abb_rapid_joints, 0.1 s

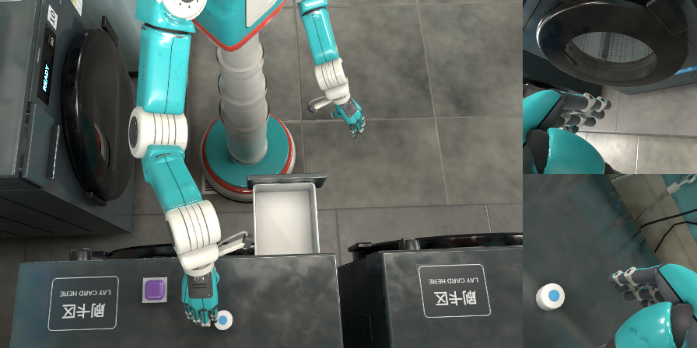R joints 35 45 11 80 18 -86 23, 370 -432 1081, 3 -3 -100, 71 -70 4, 63, tips 10 -8 81, 14 69 82, 3 70 83, -8 70 80, -19 69 68. L joints 4 4 -31 71 -22 -41 45, 299 55 793, 0 0 -100, -100 0 0, 63, tips 10 8 81, 14 -69 82, 3 -70 83, -8 -70 80, -19 -69 68. Torso joints 488. Camera 423 -383 1775, -18 20 -96, 73 68 1
T_ROB_R: MoveAbsJ [34.7,45.5,10.9,80.4,18.2,-86.5,23.1], vmax, fine, tool0;
T_ROB_R: g_MoveTo 63.4;
T_ROB_R: Set_thumb [9.8,-7.7,81.3];
T_ROB_R: Set_index [13.9,69.4,82.1];
T_ROB_R: Set_middle [2.6,69.8,82.7];
T_ROB_R: Set_ring [-8.3,70.1,80.3];
T_ROB_R: Set_little [-18.6,68.7,67.6];
T_ROB_L: MoveAbsJ [4.1,4.2,-30.9,71.2,-21.9,-40.7,45.0], vmax, fine, tool0;
T_ROB_L: g_MoveTo 63.4;
T_ROB_L: Set_thumb [9.9,7.6,81.3];
T_ROB_L: Set_index [13.9,-69.4,82.1];
T_ROB_L: Set_middle [2.7,-69.7,82.7];
T_ROB_L: Set_ring [-8.3,-70.3,80.2];
T_ROB_L: Set_little [-18.6,-68.6,67.6];
Set_torso [488.2];

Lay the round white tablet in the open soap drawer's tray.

T_ROB_R: MoveAbsJ [35.2,45.7,11.5,81.2,18.3,-87.4,22.8], vmax, fine, tool0;
T_ROB_R: Set_thumb [9.8,-7.6,81.3];
T_ROB_L: MoveAbsJ [4.4,5.5,-32.5,73.3,-21.2,-42.3,46.0], vmax, fine, tool0;
Set_torso [464.2];
